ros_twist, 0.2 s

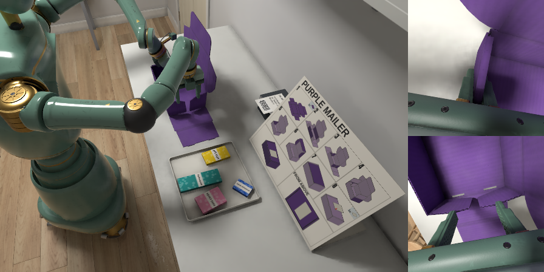R 580 -143 90, 0 3 -100, 100 4 0, 68. L 593 99 30, 50 2 -87, 4 -100 0, 10. Base. Camera 393 -888 828, 20 59 -79, 95 -32 0

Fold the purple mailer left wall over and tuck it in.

right_twist: {linear: {x: -0.002, y: 0.001, z: 0.000}, angular: {x: 0.00, y: 0.00, z: 0.00}}
right_gripper: {position: 0.068}
left_twist: {linear: {x: 0.000, y: -0.001, z: -0.042}, angular: {x: 0.00, y: 0.01, z: 0.00}}
left_gripper: {position: 0.008}
cmd_vel: {linear: {x: 0.000, y: 0.000}, angular: {z: 0.00}}
